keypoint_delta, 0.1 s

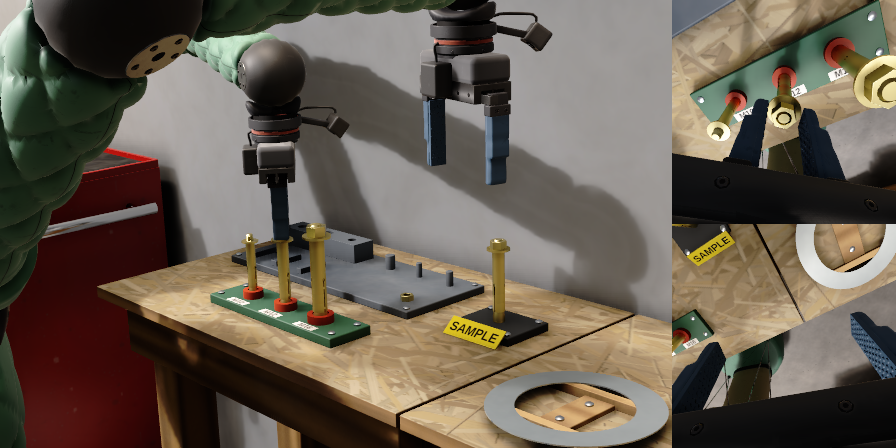R 129 256 1199, 0 100 0, 44 0 -90, 110. L -91 388 1458, 0 100 0, 3 0 -100, 28. Camera 506, -1 26 97, 100 5 0

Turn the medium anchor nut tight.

R500500500 L499500500522500507478501494
